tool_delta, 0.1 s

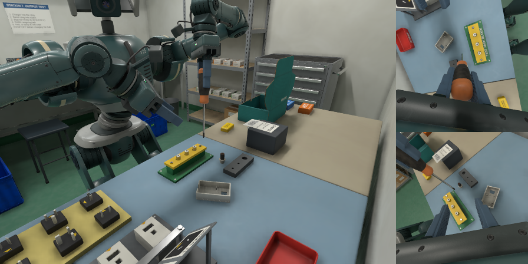R -64 186 485, 59 68 42, 42 18 -89, 50. L 16 145 622, -1 96 -27, -31 25 91, 30. Base. Camera 413, 0 43 90, 100 1 0

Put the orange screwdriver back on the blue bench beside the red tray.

R529497492502507483500 L500487494508506516470 B500500500
